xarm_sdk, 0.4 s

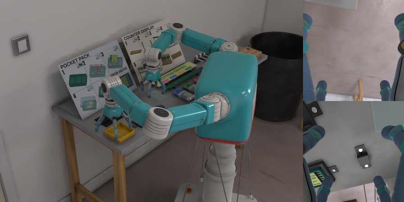R 410 -67 891, 1 -1 -100, -100 1 -1, 97, tips 0 -56 123, 55 0 123, 0 55 123, -55 0 123. L 446 387 960, 1 -1 -100, -87 -50 0, 126, tips 0 72 123, 72 0 123, 0 -73 123, -73 0 123. Base. Camera -128 1677 2000, 25 -80 -54, -95 -30 0
right.set_servo_cartesian([410.1, -67.4, 890.8, -179.4, -0.4, -90.5])
right.set_gripper_position(657)
right.move_thumb(0.0, -55.8, 123.4)
right.move_index(55.0, 0.0, 123.2)
right.move_middle(0.0, 55.0, 123.2)
right.move_ring(-55.2, 0.0, 123.4)
left.set_servo_cartesian([446.1, 386.6, 959.6, -179.7, -0.7, -59.9])
left.set_gripper_position(850)
left.move_thumb(0.0, 72.3, 123.0)
left.move_index(72.5, 0.0, 122.9)
left.move_middle(0.0, -73.0, 122.9)
left.move_ring(-73.1, 0.0, 123.1)
base.move(0.0, 0.0, 0.0)

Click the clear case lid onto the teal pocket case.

right.set_servo_cartesian([408.7, -148.2, 860.9, -180.1, -0.6, -77.2])
right.set_gripper_position(659)
right.move_thumb(0.0, -56.0, 123.4)
right.move_index(55.4, 0.0, 123.1)
right.move_middle(0.0, 55.2, 123.1)
right.move_ring(-55.9, 0.0, 123.3)
left.set_servo_cartesian([446.2, 386.8, 959.4, -179.7, -0.7, -59.9])
left.move_index(72.4, 0.0, 122.9)
left.move_middle(0.0, -72.9, 123.0)
left.move_ring(-73.2, 0.0, 123.0)
base.move(-0.1, 0.0, 0.0)
